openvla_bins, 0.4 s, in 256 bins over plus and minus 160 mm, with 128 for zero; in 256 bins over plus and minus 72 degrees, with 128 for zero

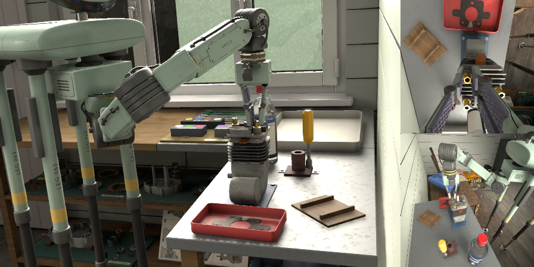R 147 -42 1271, 8 96 26, -95 -1 32, 16. Base. Camera 536, -8 -96 -26

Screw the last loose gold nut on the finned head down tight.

128 128 128 128 128 128 0 128 128 128
